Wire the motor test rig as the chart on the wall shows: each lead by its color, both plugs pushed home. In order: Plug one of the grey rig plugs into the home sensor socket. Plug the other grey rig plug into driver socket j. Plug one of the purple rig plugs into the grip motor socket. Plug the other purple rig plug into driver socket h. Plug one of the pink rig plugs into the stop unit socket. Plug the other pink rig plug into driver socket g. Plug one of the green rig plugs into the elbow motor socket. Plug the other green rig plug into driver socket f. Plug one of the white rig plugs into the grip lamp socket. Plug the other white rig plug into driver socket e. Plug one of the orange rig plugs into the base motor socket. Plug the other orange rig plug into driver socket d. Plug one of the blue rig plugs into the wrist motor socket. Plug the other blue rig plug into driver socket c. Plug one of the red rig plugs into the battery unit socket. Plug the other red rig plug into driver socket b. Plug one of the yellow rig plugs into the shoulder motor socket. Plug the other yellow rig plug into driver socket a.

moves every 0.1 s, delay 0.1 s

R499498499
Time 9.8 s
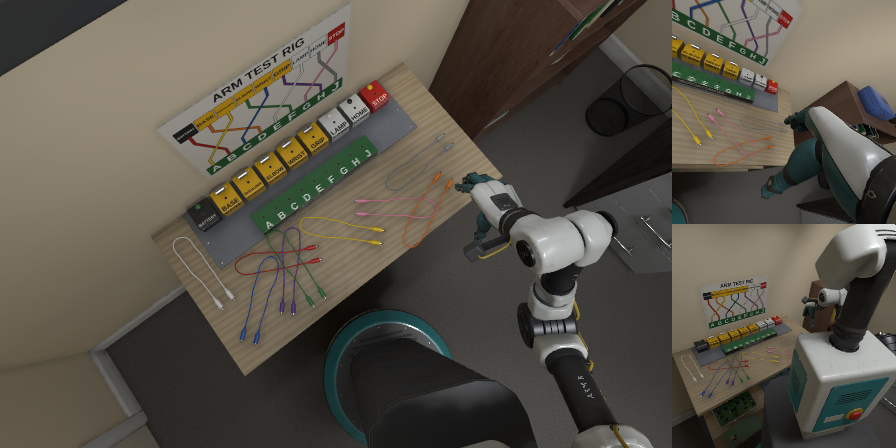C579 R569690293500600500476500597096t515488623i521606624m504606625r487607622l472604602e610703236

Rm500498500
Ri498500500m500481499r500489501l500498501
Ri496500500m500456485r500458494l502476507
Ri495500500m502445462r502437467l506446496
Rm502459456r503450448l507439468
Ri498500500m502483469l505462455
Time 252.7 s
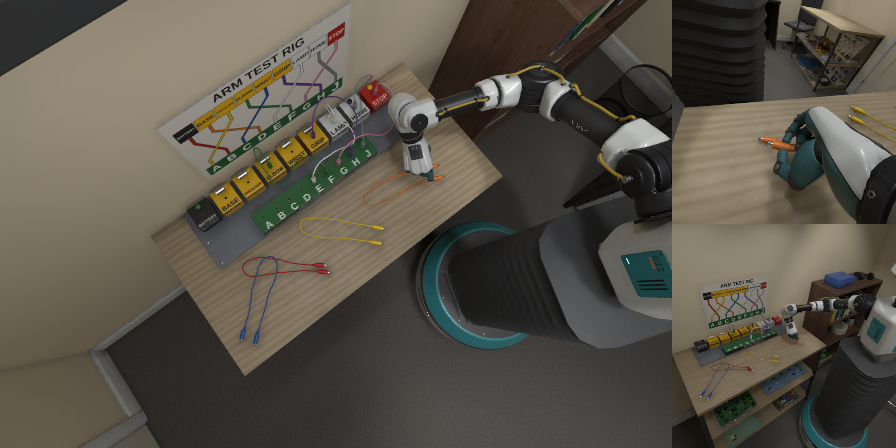C579 R569763345540591508511504401002t518535606i519558608m507545563r490542556l478542551e621704374

R483484506518483516500r500501500
R477479504519483519500t500505497
R471476501518484522500t500506497i501494497
R466471497517487525500t501507496i501493496
R462466494516489527500t501506497i501494497
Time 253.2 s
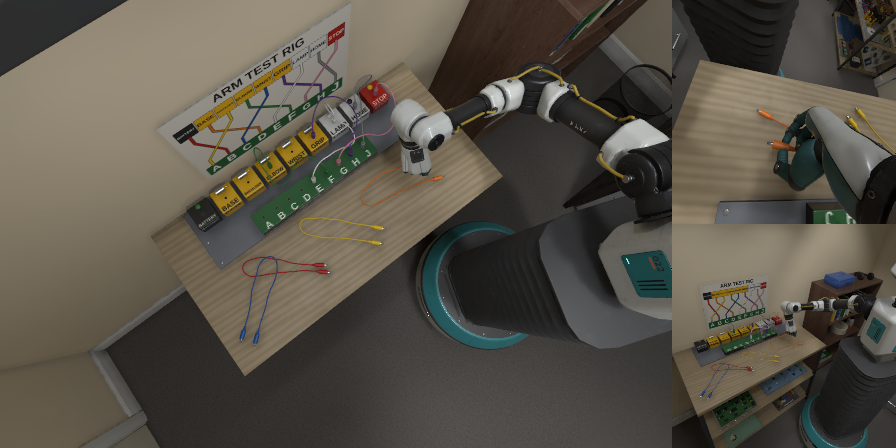C579 R556754349503590543529541414002t518535606i519558608m507545563r490543556l478542551e619707372

R460459491515493528500t501507497i501494497
R460455489513496529500t500508496i501493496
R462449487512499530500t500509495i501492496
R465443487510502531500t501510494i502491495
R471439487508506531500
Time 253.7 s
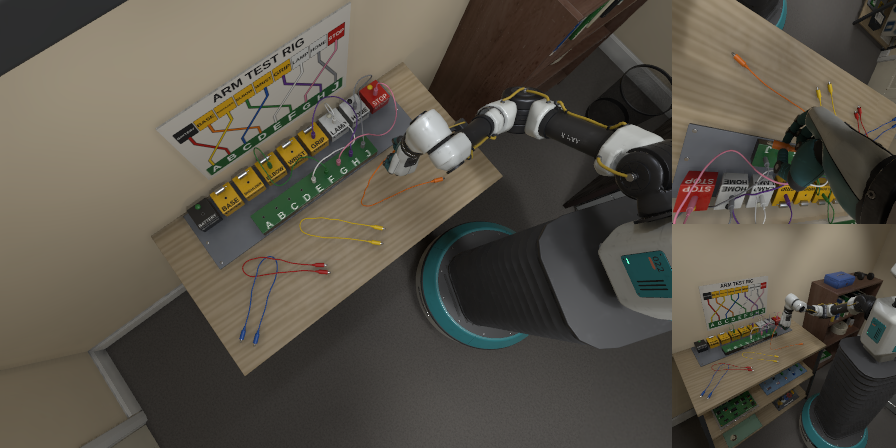C579 R534731345458567562507570429001t518535606i518558607m507545563r490543556l478542551e611718358

R476436488506509531500t501511494i502490495
R483433489504512531500t501511495
R490431490503514530500
R500431491501517528500
R507432492499519527500
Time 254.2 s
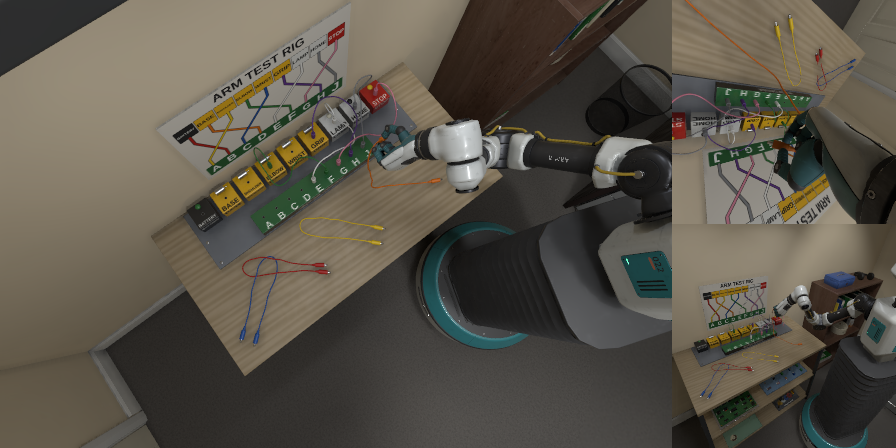C579 R524697340444535575457566438001t518536606i519557607m507545563r490543556l478542551e598725333

R516434493498521525500
R524437493497523523500
R533441492495525520500
R540444492494525518500
R546450492494525514500
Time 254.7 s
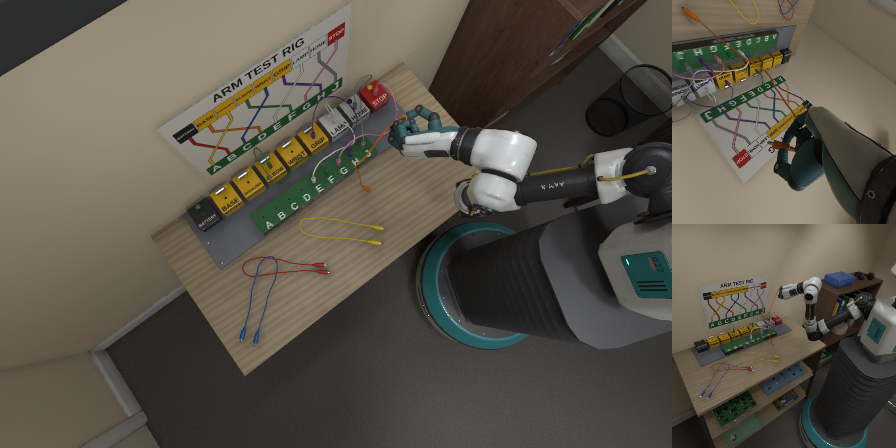C579 R536665338466523591416536460001t518536606i519558607m507545563r490543556l478542551e583715299

R551453492493526512500
R556458493494527510500
R556462494495527508500
R538476496497518504500
R515489498
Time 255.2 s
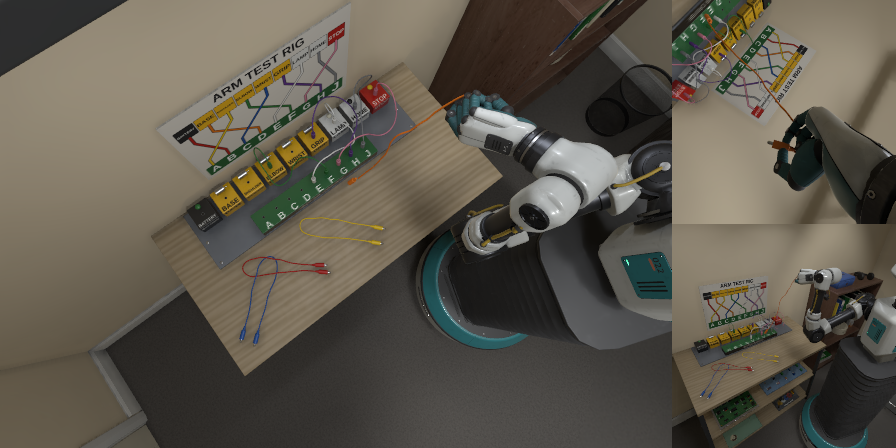C579 R563645335503530595401516498001t518536606i519557607m507545563r490543556l478542551e577696278

hold
Rt500507496i501493497r500500499
Rt500505498i501495498
hold
B503501500
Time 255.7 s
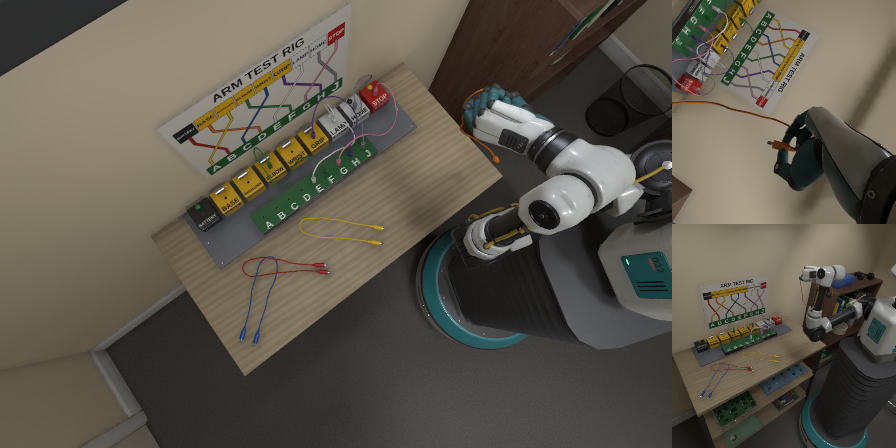C579 R564644335506530595401516501001t518535606i519558608m507545563r490543556l478542550e577696278

B508503500
B516506500
B523509501
B530511501
B536513501
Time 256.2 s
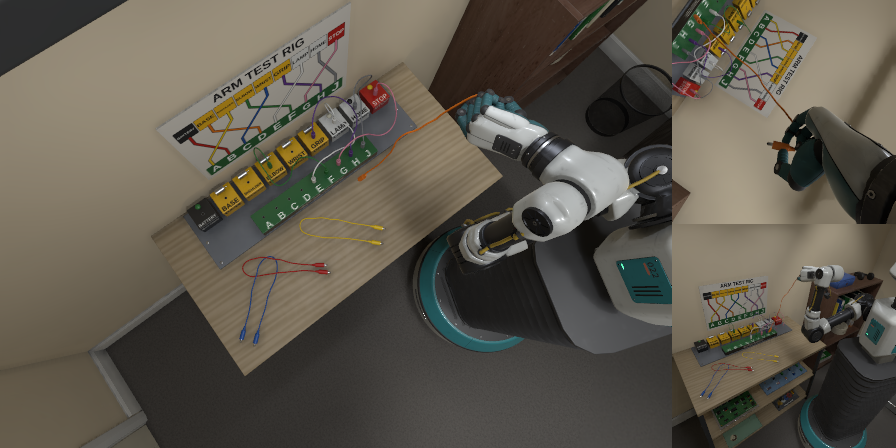C579 R559644330506530595401516501002t517535607i519558608m507545563r490543556l478542550e569696271

B540515501
B544517501
B547518501
B549518501
B550518501
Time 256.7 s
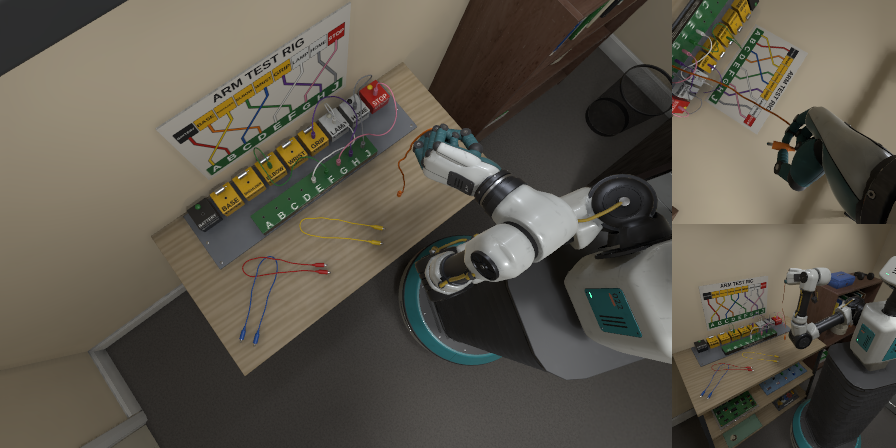C579 R539644315505530595401516500002t517535607i519558608m507545563r490543556l478542550e549696256

B549518501
B547518501
B545517501
B541515500
B536513500
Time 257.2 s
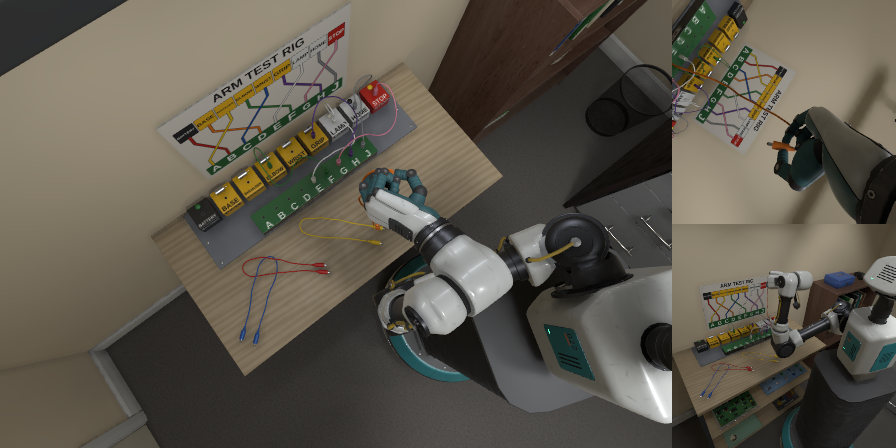C579 R517644298505530595401516500002t517535607i519558608m507545563r490543556l478542550e528696240

B530511501
B524509501
B517507500
B510504500
hold
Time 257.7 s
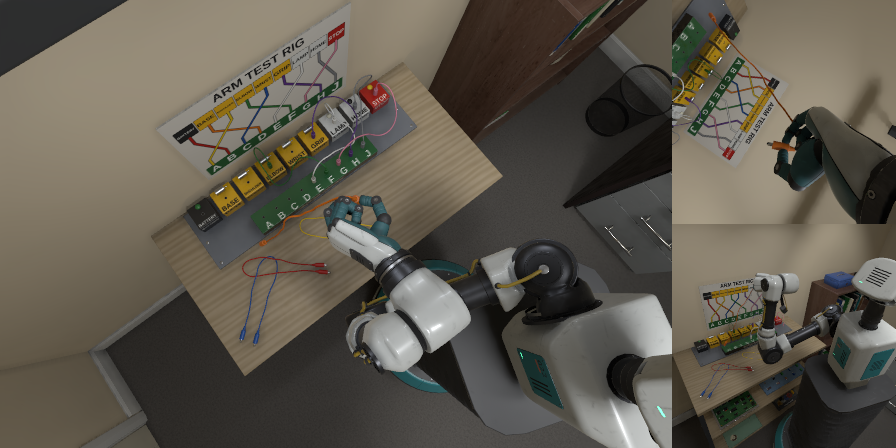C579 R506644289505530595401516500002t517535607i519558608m507545563r490543556l478542550e518696233

hold
hold
hold
hold
hold
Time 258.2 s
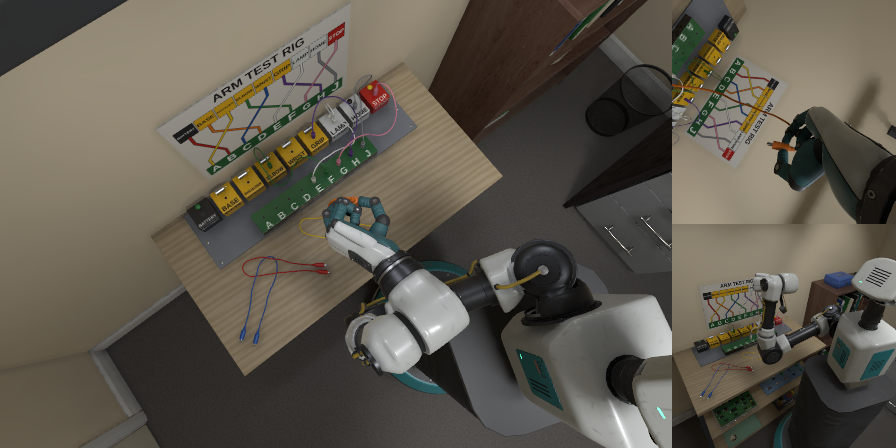C579 R506644289505530595401516500002t517535607i519558608m507545563r490543556l478542550e519696232

hold
hold
hold
R500498498
R498498496
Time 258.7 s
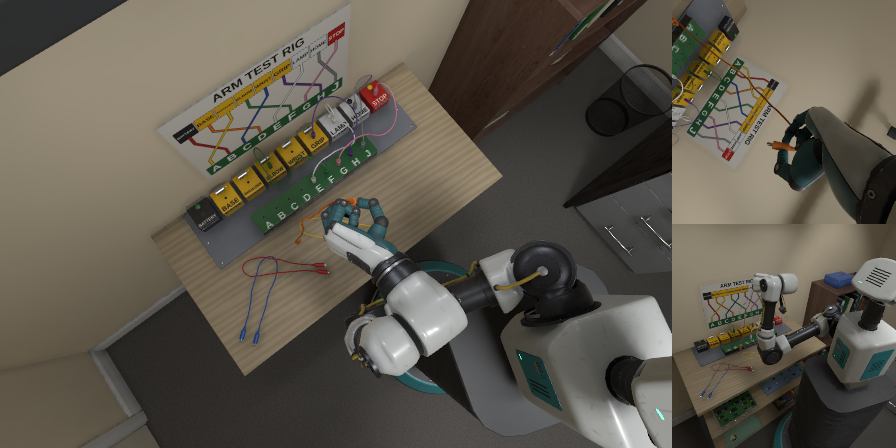C579 R506644289505530595401516500002t517535607i519558608m507545563r490543556l478542550e519696232

R497497494
R497497494500501500500
R496498494
R495498495
R495498495
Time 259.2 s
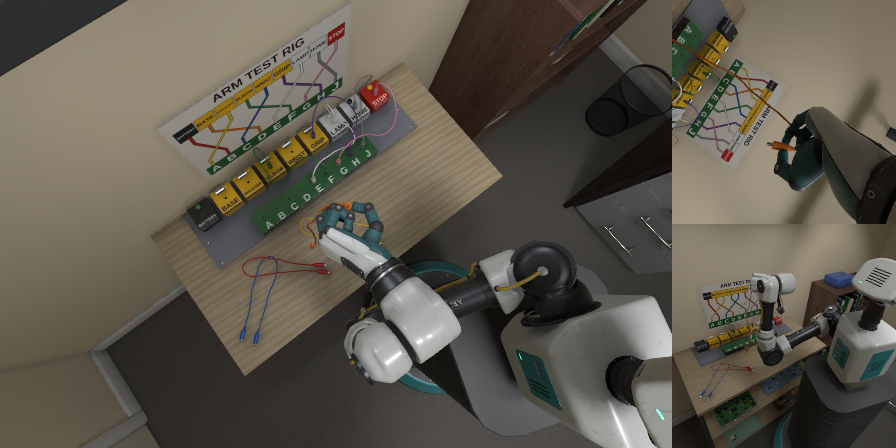C579 R503644287506530595401516501002t517535607i519558608m507545563r490543556l478542550e520696230

R495498496
R495499496
R494499496
R494499496
R493504497
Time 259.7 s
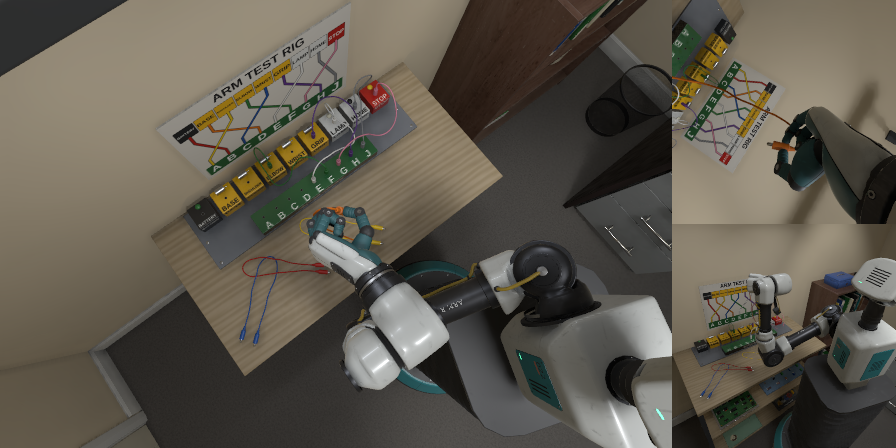C579 R500644285506530595401516501002t517535607i519558608m507545563r490543556l478542550e520697230

R489525501
R483548505500500501500
R476561510499499502500
R471559513498497503500
R467554516498495503500t501506497
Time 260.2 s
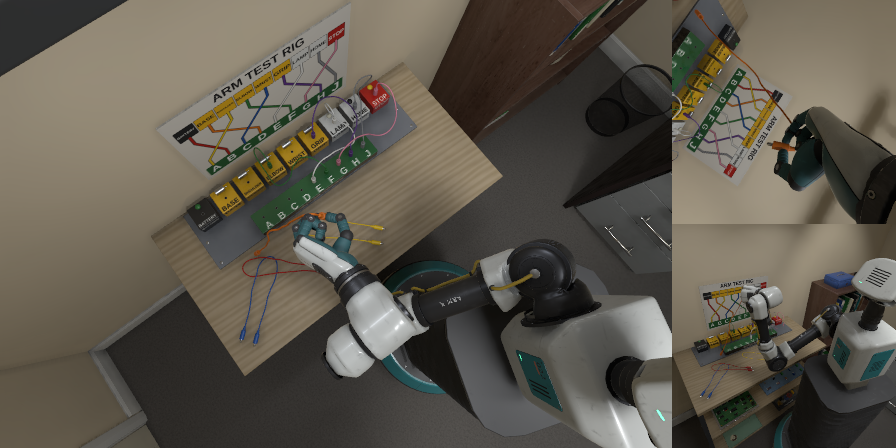C579 R490664288505531595401515500002t517535607i519558608m507545563r490543556l478542550e530718242

R463552517497494503500t501507496i501494497
R460549519497494504500t501508495i501492496
R457546521496494505500t501509495
R455543522496493505500t501510495i501491495
R454542523496493505500t502511494i502490494
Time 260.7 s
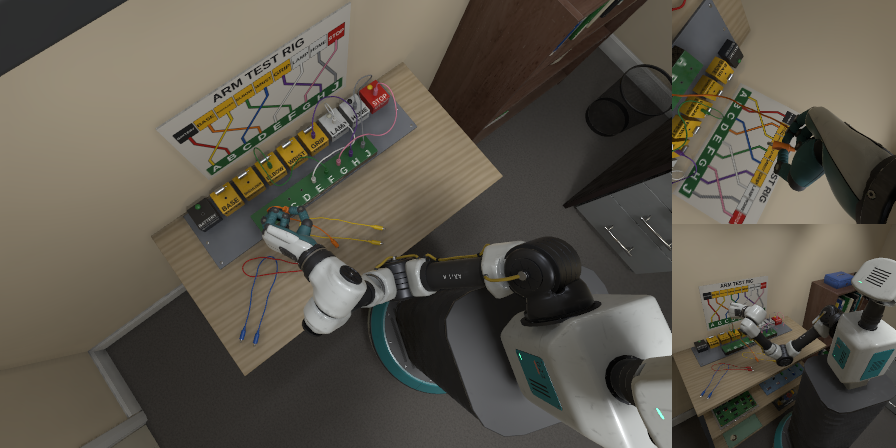C579 R469690298494536593401508491001t517535606i519557607m507545563r490543556l478542550e540731268

R453542524496492505500i502490495
R453540525496492505500t501511494
R453540525496492505500
R453541524496493505500
R455543523496493505500
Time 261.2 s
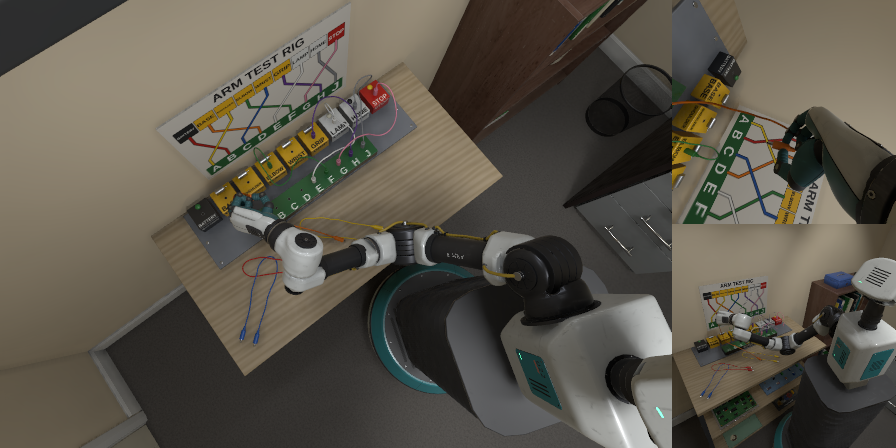C579 R445713311480541589402500479001t518535606i519557607m507545563r490543556l478542550e544729285

R457545523496492505500
R461548521497493505500
R466550518497494505500
R476543511498495503500
R486534506
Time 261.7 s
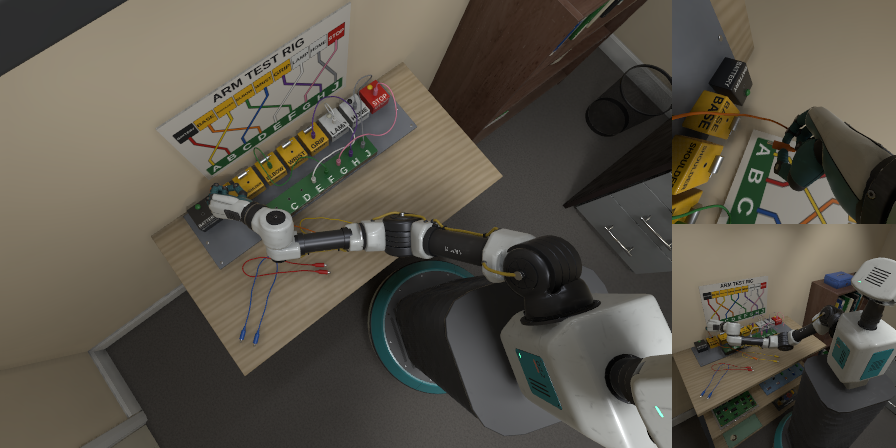C579 R424738322469545584405492470001t518535606i519557607m507545563r490543556l478542550e540726286

R493519501500498501500
R498509500t501510495i502491496
R500501499t501506497i501495497
Rt500505498i500496498
hold
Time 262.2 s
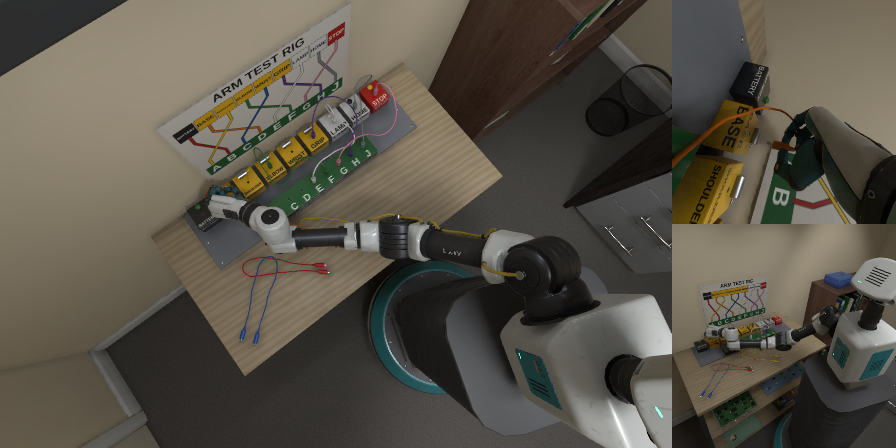C579 R421747323467545583406491468001t518535606i519557608m507545563r490543556l478542550e538725285

hold
Ri501495498
hold
R501496499
hold
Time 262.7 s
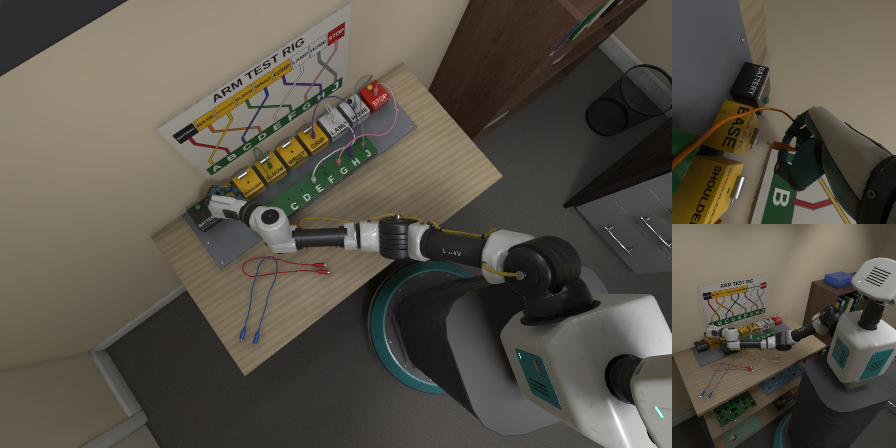C579 R421747323467545583406491468002t517535607i519558608m507545563r490543556l478542550e538725285

hold
hold
hold
R500506497499500502500
R498515495498501502500
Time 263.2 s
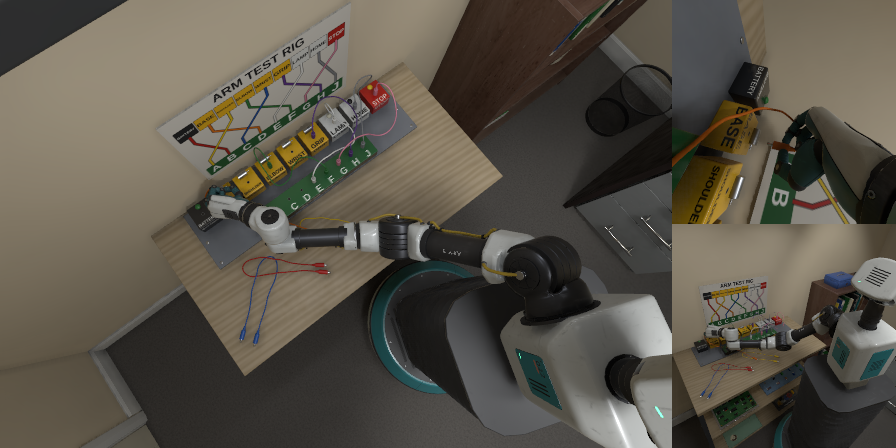C579 R421747323467545583406490468002t517535607i519558608m507545563r490543556l478542550e538725285

R499517495
R500511497500500501500
R501507499
R502505500
R502503500
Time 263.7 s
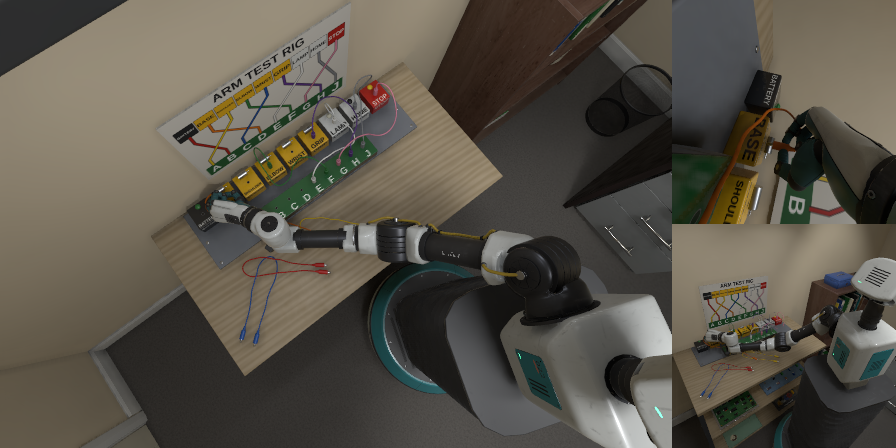C579 R420754322466545583406488468002t517535607i519558608m507545563r490543556l478542550e537725283

R502503500
hold
R501500500t501506497
Rt502507497i501493497
Rt502508496i501492496
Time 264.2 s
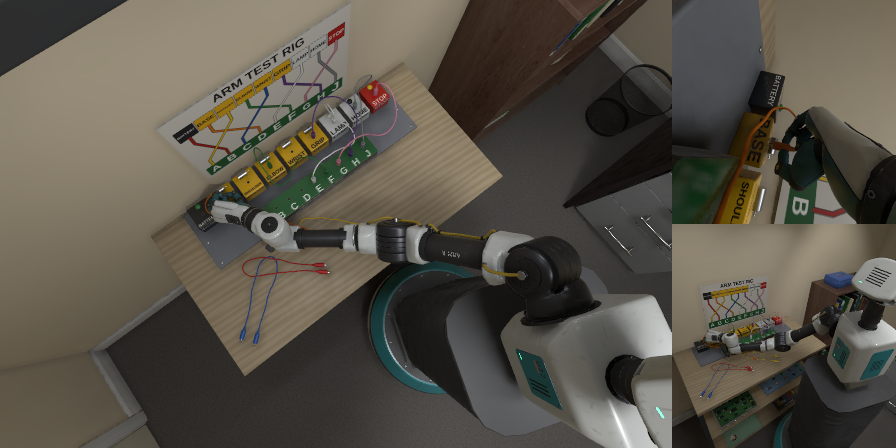C579 R420755322466545583406488468001t517535606i518558608m507545563r490543556l478542550e537724283

Rt502509495
Rt502511495i502491495
R502499499t502512494i502490494
hold
hold
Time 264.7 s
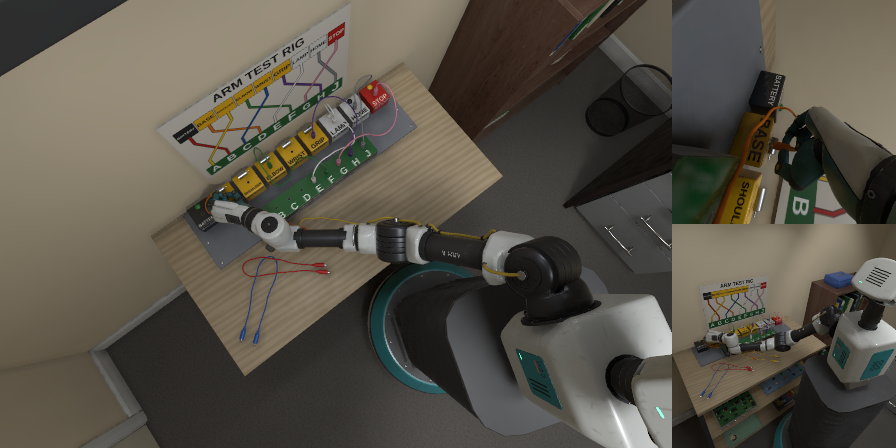C579 R420755322466545583406488468001t517535606i518557608m507545563r490543556l478542550e537725283

R502500500499500501500
R503502500499500502500t503517490i503485491m500500501r500500501l500500501
R503504500499500502500t504520487i504482488
R503506500499500503500
R503508500499500503500t504520487r500500499
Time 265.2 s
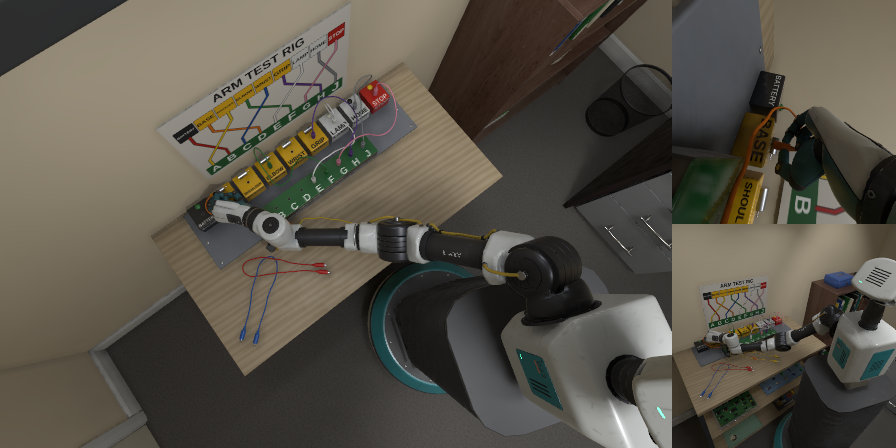C579 R420756322465545582406484468001t516536606i519557608m507545563r490543557l478542551e537725284

R503510500499500502500m500500499
R502510499499500501500
hold
R502504499500500499500
R502502499500500497500
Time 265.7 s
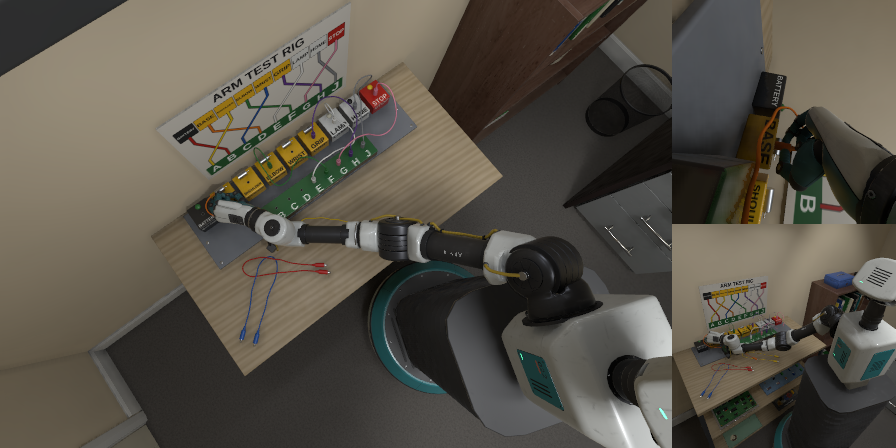C579 R420757322464545582407482469000t515536606i518558608m507545562r490543556l478542551e537724284

R502501499
hold
R502501499501500499500
hold
hold
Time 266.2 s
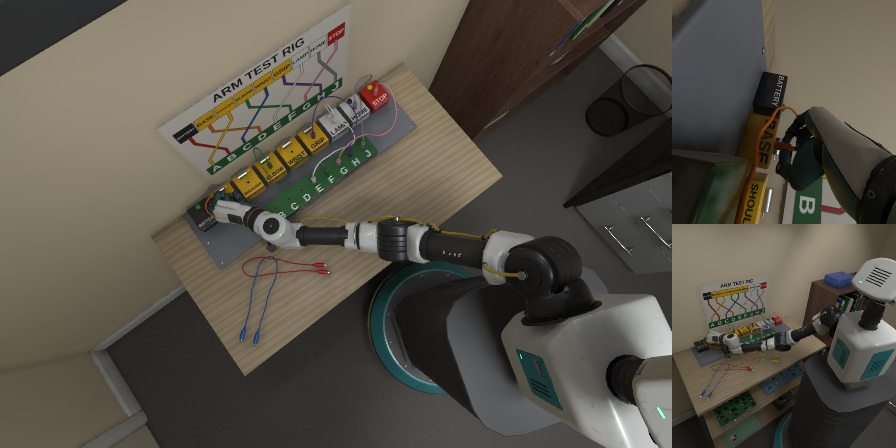C579 R420757322465545582406485469000t515536606i518558608m507545562r490543556l478542551e537725284

R502499499
R503497498t504514492i503487492m500499503r500499502l501499501
R505495493t503502498i501498497m500498507r500498506l501499503
R508492487t501494501i499507500m500499507r500497507l500498504
R511486479t501492501i499508500m500499506r500499507
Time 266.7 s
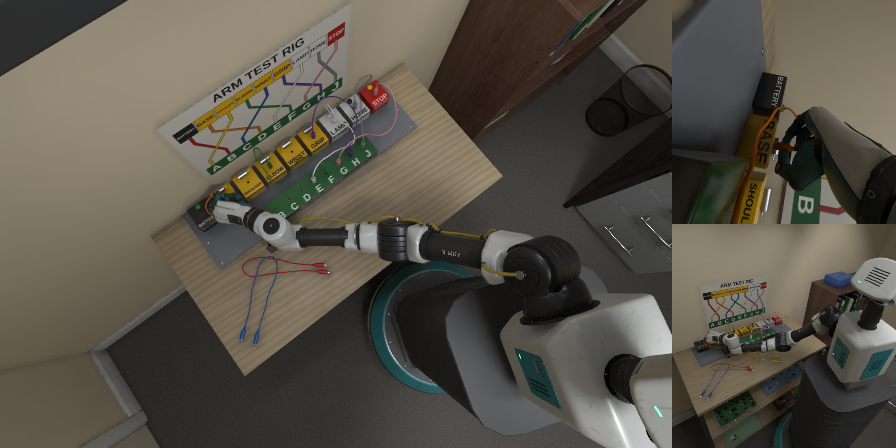C579 R421757320465546582406485469001t517535606i518560607m507543569r490540561l478540554e539726283

R512479476t500491502i499507500m500500506l501498504
R515470478499500499500t500496500i500503500r500501503
R517464483497499497500r500500502
R517466486494496494500t500501499i500499500l500500502
R516474490491494490500
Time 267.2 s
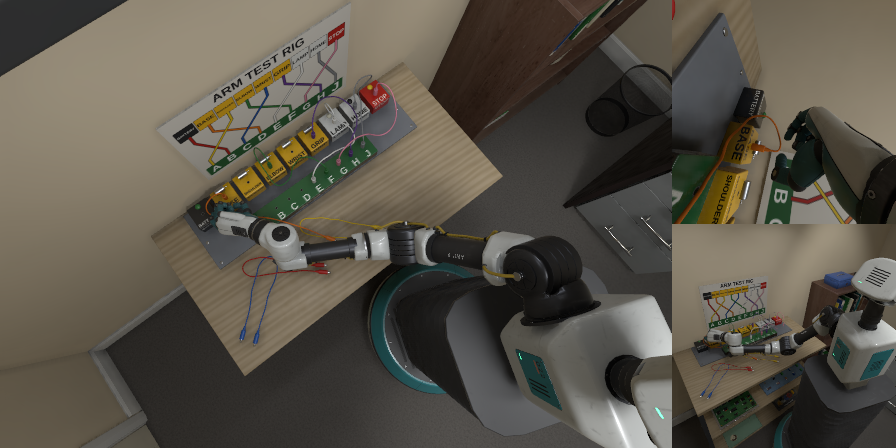C579 R428743310465551579407487467012t517528607i518566607m507543574r490540566l479538558e546731284

R517480493489493487500
R517482494488492486500
R518485494486491485500
R518487495485491484500
R519490497484490483500
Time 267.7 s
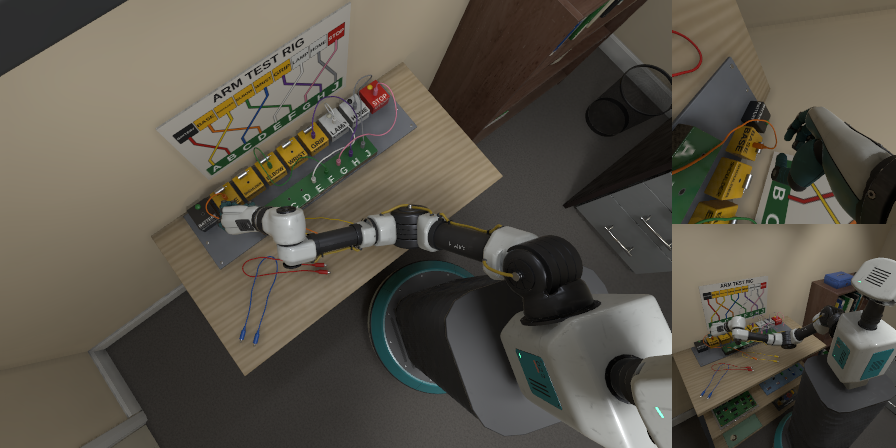C579 R437737306470574560411501454011t517528606i517565607m507543574r490540566l479539559e546726296

R519492498484490483500
R520495499483490482500
R520497499482490481500
R521499499482489481500
R522502500481489480500
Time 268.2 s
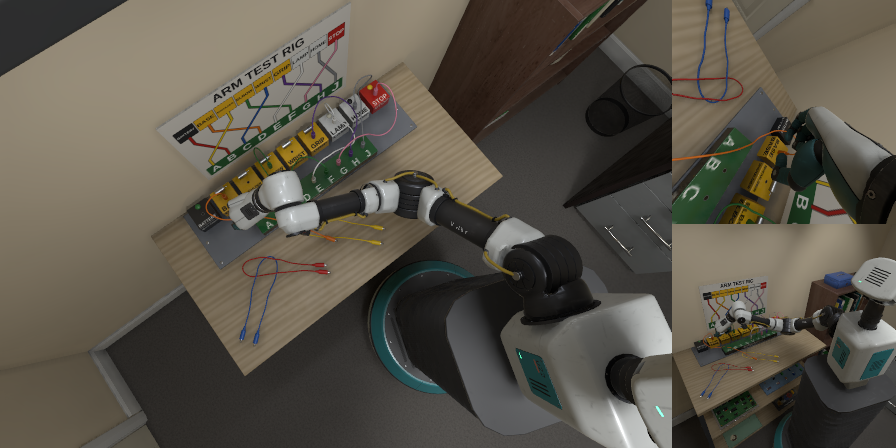C579 R447736304488594531424511436011t517528606i517565607m507543574r490540566l479539559e545713312

R523505500480489479500
R523508501480489479500
R524512500480488479500
R525516500480488479500
R526521498480488479500
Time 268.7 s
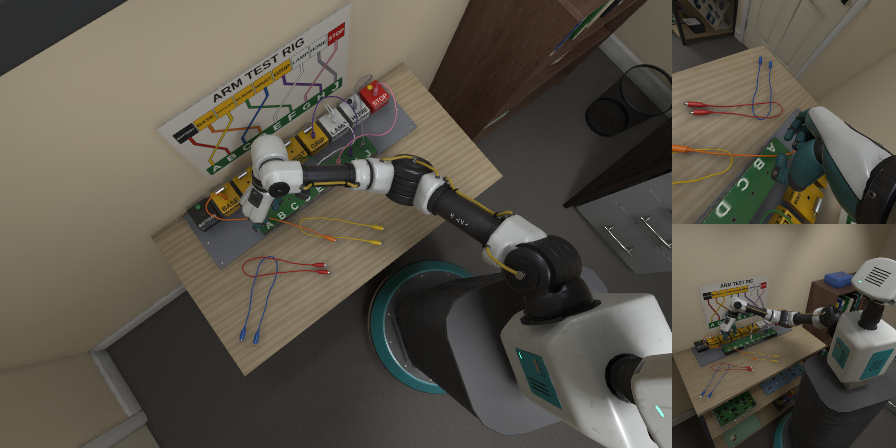C579 R460743303520598498444510418011t517528606i517565607m507543574r490540566l479539559e540705314

R526525498482489480500
R525528496485490483500
R523528495488492486500
R520526495492495491500
R517524495496497495500
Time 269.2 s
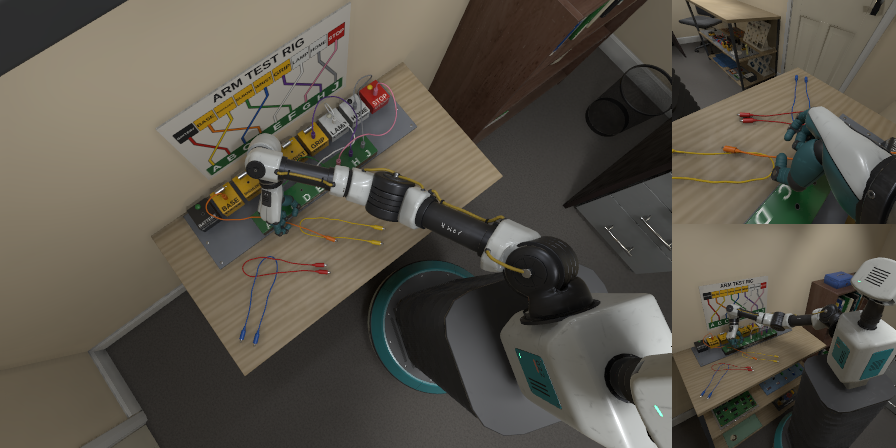C579 R472756300547586480460500409011t517528606i517565607m507543574r490540566l479539559e529703303

R512517497
R508509498
R504501499500500500500
hold
R502498498
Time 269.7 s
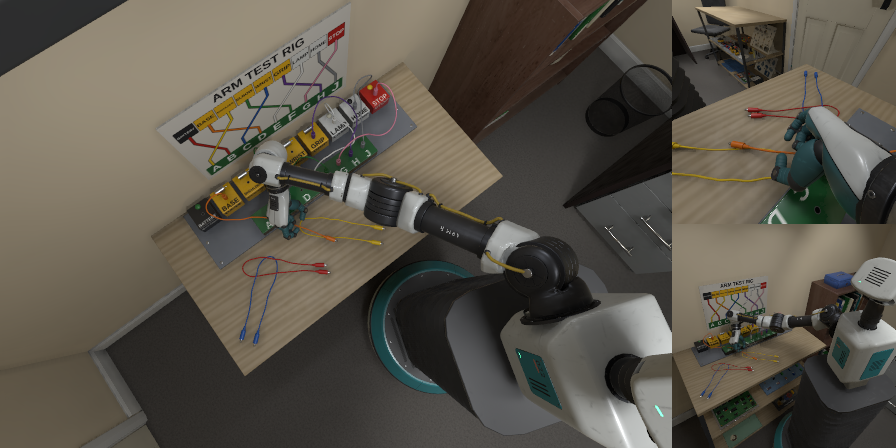C579 R475762300549585479461500408011t517528606i517565607m507543574r490540566l479539559e529705302

hold
hold
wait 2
R503497499
hold
hold
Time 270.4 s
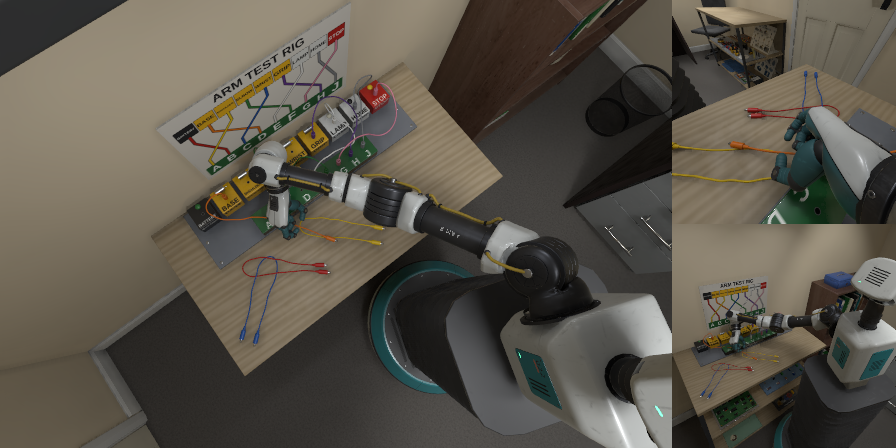C579 R475762300549585479461500408011t517528606i517565607m507543574r490540566l479539559e529705302

R503498498
hold
hold
R503493499
R505488498
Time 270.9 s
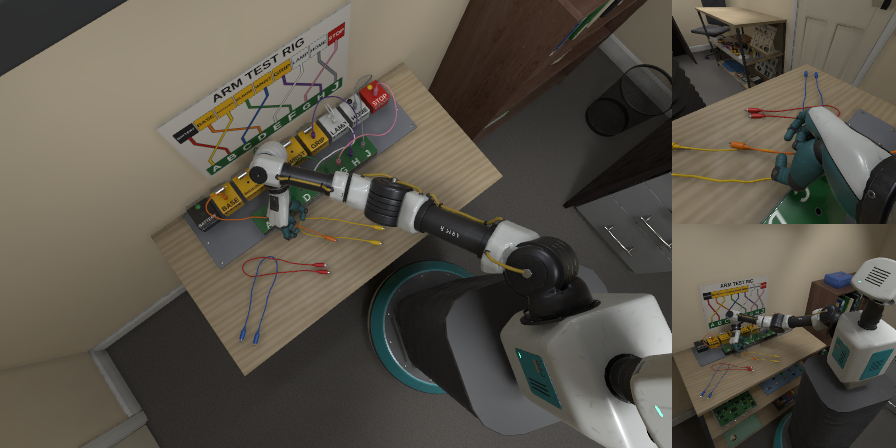C579 R475762300549585479461500408011t517528606i517565607m507543574r490540566l479539559e530705303

R510483497500499500500
R516482494
R525489491500498500500
R532498488500497500500
R530508488499497499500
